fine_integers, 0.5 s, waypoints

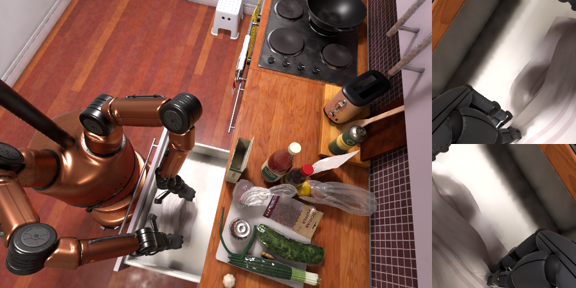R 487 167 768, -10 -13 -99, 58 80 -16, 0, tips 10 30 106, 15 42 105, 2 42 106, -11 39 102. L 361 288 766, -14 -11 -98, -78 -60 18, 0, tips 12 -31 105, 18 -43 106, 3 -41 106, -11 -38 102. Camera 549 261 1833, -29 24 -93, 52 85 6
48708,16668,76780,-9468,-29283,2400,0,1015,3036,10591,1453,4173,10508,226,4204,10618,-1081,3851,10175,36095,28805,76581,26685,-13244,-1243,0,1242,-3127,10496,1779,-4313,10580,340,-4088,10581,-1064,-3824,10219

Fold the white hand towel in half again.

51309,19355,74575,-9771,-29822,16,0,1465,5488,9675,1674,2941,10022,436,3480,10235,-1076,3922,10212,38283,31515,74380,28295,-13342,-129,0,1447,-5282,9610,1604,-2793,9911,388,-3405,10231,-1064,-3817,10219
